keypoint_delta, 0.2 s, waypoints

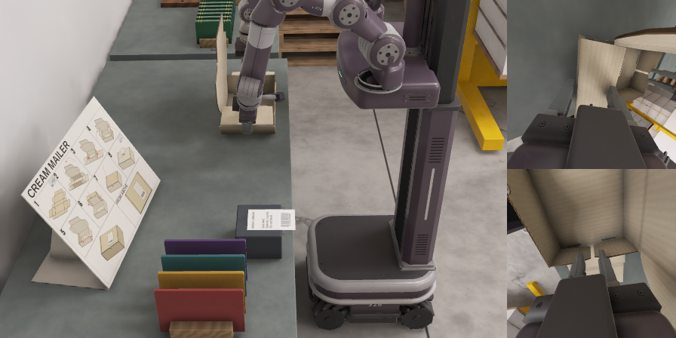R -39 1025 1968, 0 100 0, -100 0 5, 27. L -48 1027 1690, -6 81 58, 9 -58 81, 64. Base. Camera 1103, -2 58 81, 100 3 0

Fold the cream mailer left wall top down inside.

R501508500507500500498501500 L500493517499510492502500496 B500500500
